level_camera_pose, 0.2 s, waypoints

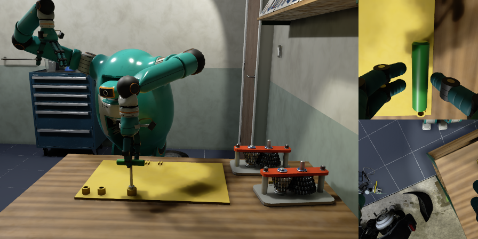R -562 106 1424, 0 100 0, 90 0 -44, 126, tips 0 -75 146, 12 74 147, -12 74 147. L -152 379 970, 0 100 -1, -12 -1 -99, 29, tips 0 24 145, 12 -22 147, -12 -22 147. Base. Camera 507, 0 24 97, 100 -1 0
R359527606500600500590500456126t500500500i500500500m500500500 L462595493500600499488499401029t500500500i500500500m500500500 B500500500

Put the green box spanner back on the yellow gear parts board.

R359526606500600500590500456126 L462588493500600499488499401049t500512500i500488500m500488500
